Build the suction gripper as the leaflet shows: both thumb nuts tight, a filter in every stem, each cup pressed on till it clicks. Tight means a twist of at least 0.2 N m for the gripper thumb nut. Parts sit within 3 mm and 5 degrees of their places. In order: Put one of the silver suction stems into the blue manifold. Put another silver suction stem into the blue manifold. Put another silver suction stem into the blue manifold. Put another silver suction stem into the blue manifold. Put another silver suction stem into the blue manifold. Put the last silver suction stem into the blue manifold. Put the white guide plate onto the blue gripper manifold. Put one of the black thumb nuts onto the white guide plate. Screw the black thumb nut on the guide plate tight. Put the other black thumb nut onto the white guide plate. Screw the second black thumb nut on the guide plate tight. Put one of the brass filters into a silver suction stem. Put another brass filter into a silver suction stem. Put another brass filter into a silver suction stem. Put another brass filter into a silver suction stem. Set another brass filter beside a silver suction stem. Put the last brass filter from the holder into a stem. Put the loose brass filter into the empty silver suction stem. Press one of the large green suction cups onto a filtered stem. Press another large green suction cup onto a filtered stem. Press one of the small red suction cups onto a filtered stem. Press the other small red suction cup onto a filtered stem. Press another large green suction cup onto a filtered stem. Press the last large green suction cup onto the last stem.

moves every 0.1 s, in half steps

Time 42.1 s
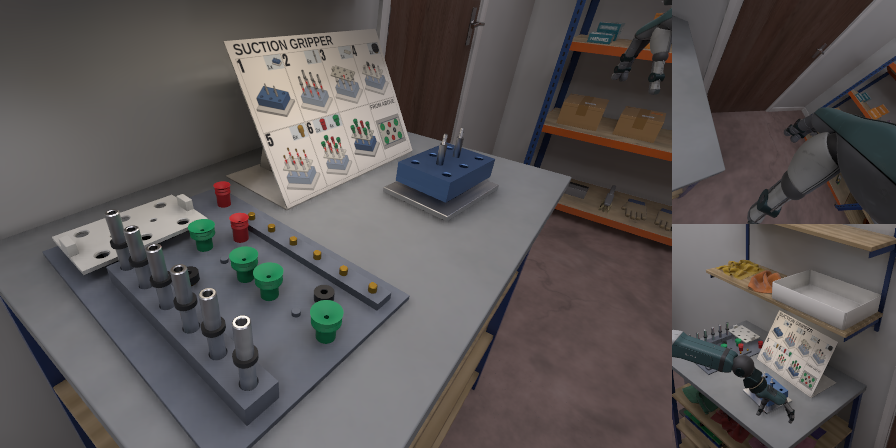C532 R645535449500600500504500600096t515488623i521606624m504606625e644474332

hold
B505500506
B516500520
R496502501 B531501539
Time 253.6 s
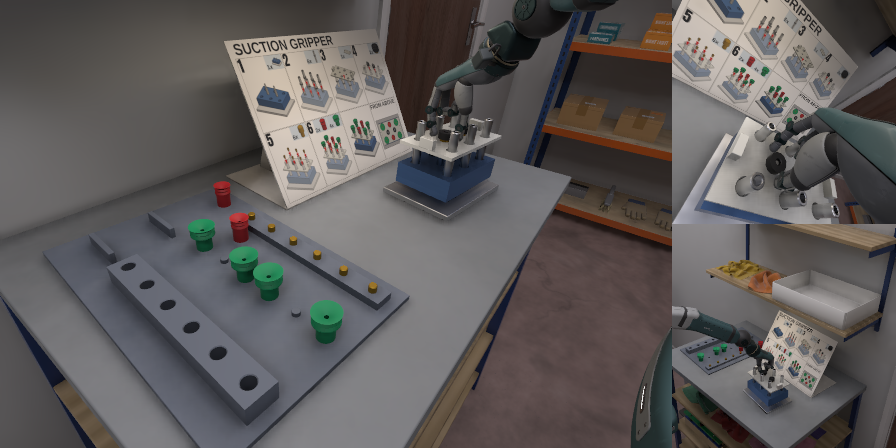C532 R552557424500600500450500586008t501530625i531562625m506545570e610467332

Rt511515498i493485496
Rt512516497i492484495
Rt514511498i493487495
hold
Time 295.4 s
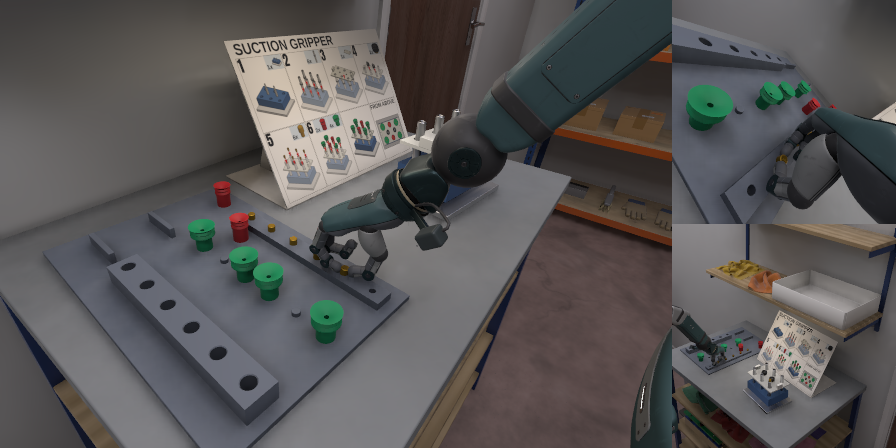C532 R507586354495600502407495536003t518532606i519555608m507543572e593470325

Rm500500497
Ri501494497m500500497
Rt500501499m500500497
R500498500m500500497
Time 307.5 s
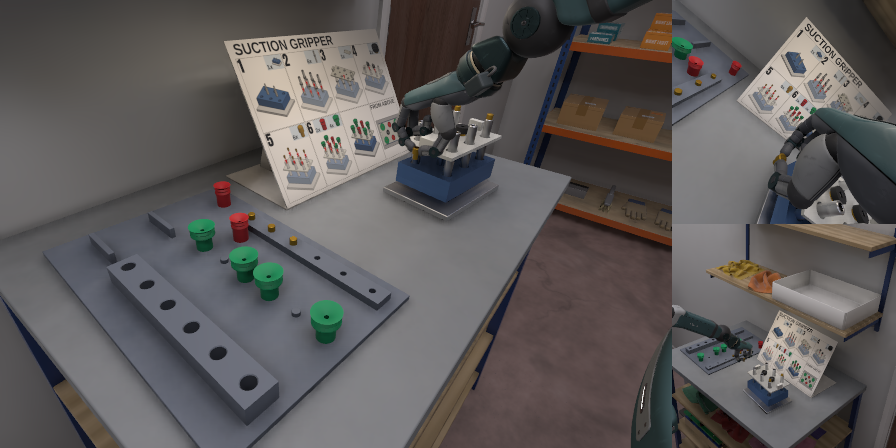C532 R536556398496600504432495573002t518534606i519556608m507545562e615465321

R582456577500526500500
R584464578502526499500
R581476575501524498500
R574484571501522498500
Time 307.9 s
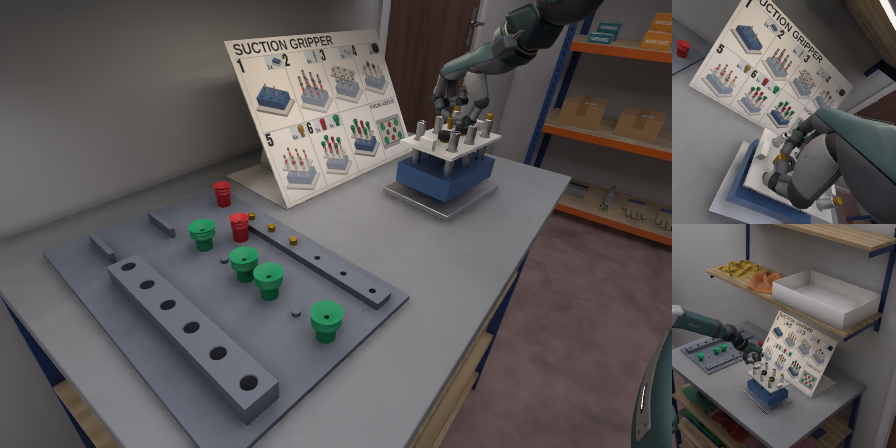C532 R552549413497600504446495584002t518534606i519556608m507545562e617465320

R562492558499518498500
R548496545502514499500
R536500533502510499500
R527500524502506499500
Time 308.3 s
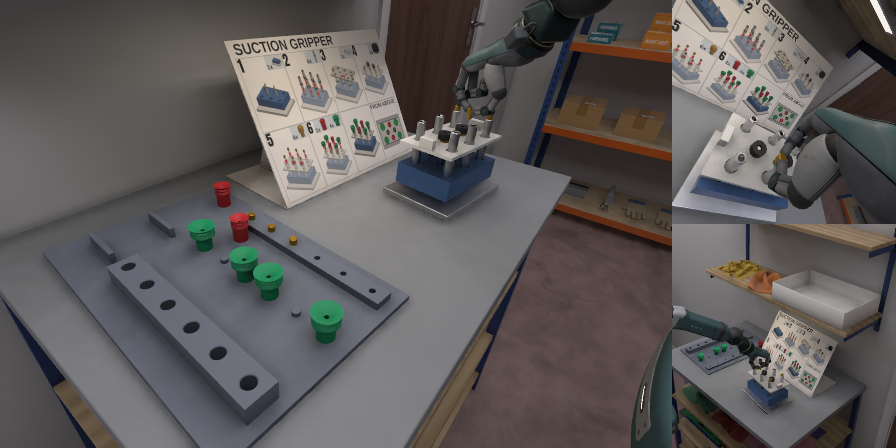C532 R561548422497600505455495589002t518534607i519556608m507545562e617465322

R519502516499504498500
R511502509
R506502507500502500500
hold
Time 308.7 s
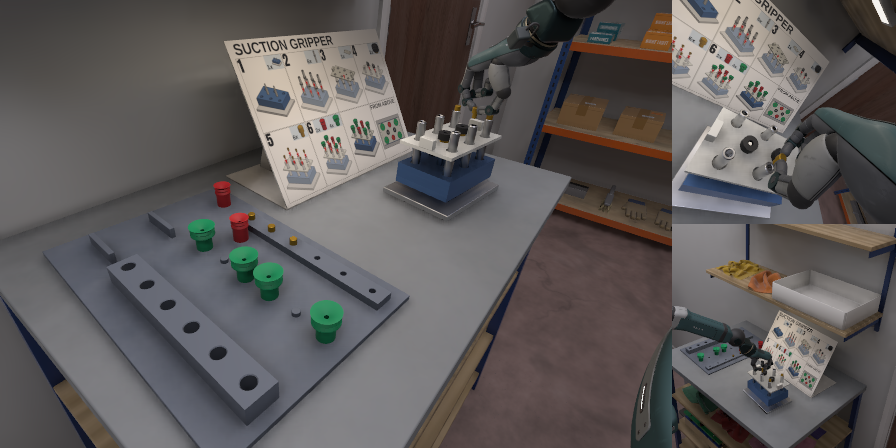C532 R564548424498600505457495590002t518534607i519556608m507545562e616465323

hold
hold
R502506499
R504514499
R504514499
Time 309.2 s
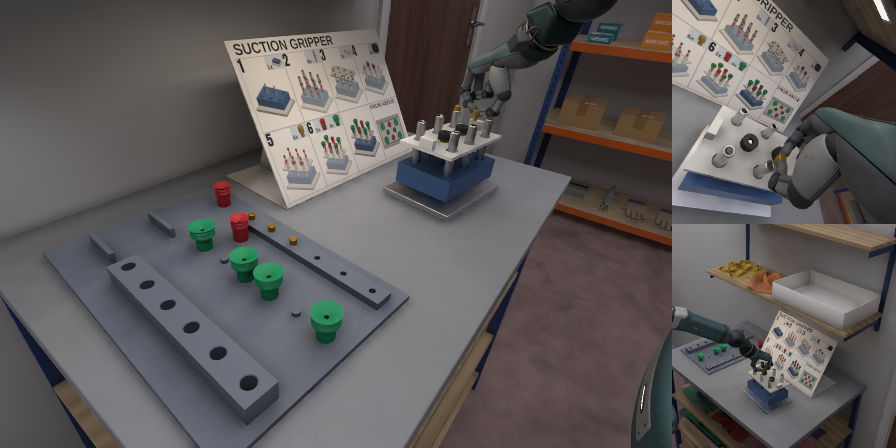C532 R564550424498600505457495590002t518534607i519556608m507545562e616465323

R502510499
R500510500
R500512500
R500514500
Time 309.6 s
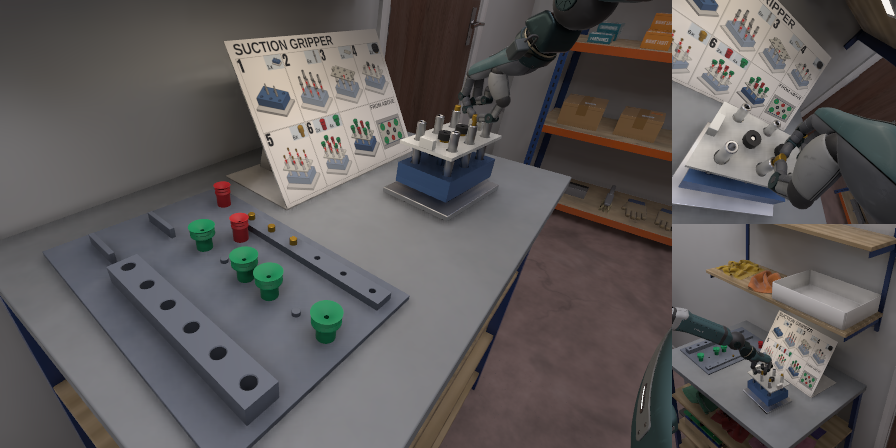C532 R564552424498600505457495590002t518534607i519556608m507545562e616465324

R500514500
hold
hold
hold
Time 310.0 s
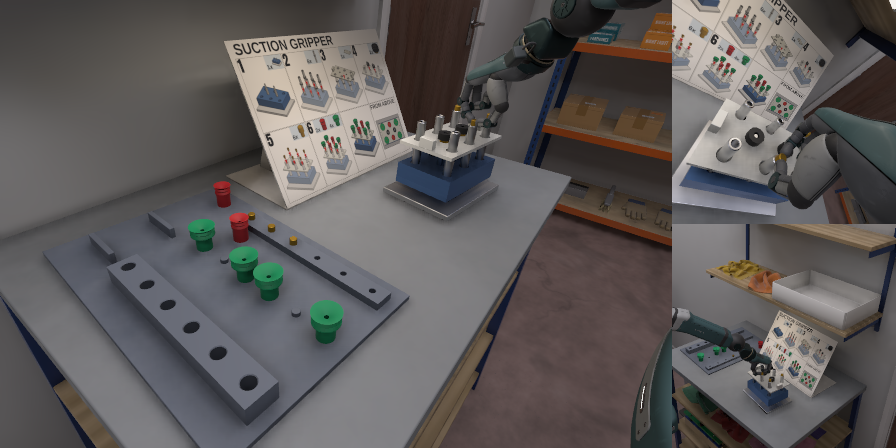C532 R564554424498600505457495590002t518534607i519556608m507545562e616465325

R500500500t501503498i501497498
R500500500t500501499i500499499
Rt500499500i500501500
R500498500t500496500i500503500
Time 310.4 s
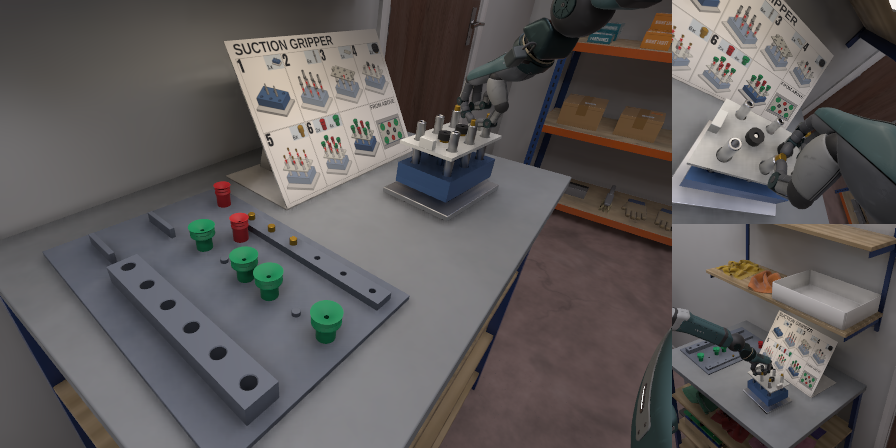C532 R564554424498600505457495590003t518534606i519557608m507545562e616465325

Rt500494501i500505500
Rt499491501i498511499m500499505
Rt499495501i498509500m500498507
Rt500498499i499505500m499499508
